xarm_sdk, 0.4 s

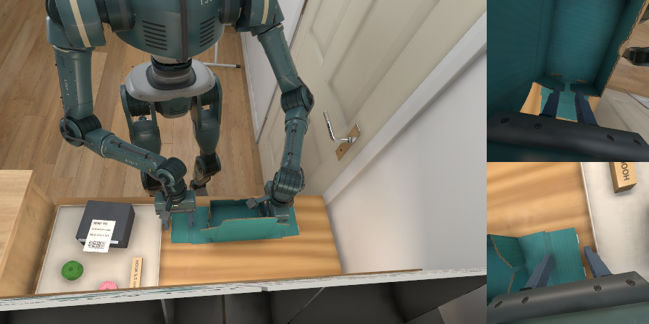R 450 -101 17, 35 -3 -94, -25 -97 -7, 60. L 517 167 60, 1 1 -100, -97 23 -1, 28. Base. Camera 763 -158 875, -46 32 -83, 36 92 16
right.set_servo_cartesian([449.6, -100.7, 17.0, -176.0, -20.3, -15.6])
right.set_gripper_position(467)
left.set_servo_cartesian([517.2, 167.4, 60.1, -179.5, 0.5, -103.3])
left.set_gripper_position(220)
base.move(0.0, 0.0, 0.0)

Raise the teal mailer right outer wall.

right.set_servo_cartesian([453.9, -85.9, 21.8, -175.6, -20.1, -15.7])
right.set_gripper_position(461)
left.set_servo_cartesian([514.5, 167.1, 50.7, -180.2, 0.5, -103.5])
left.set_gripper_position(230)
base.move(0.0, 0.1, 0.0)
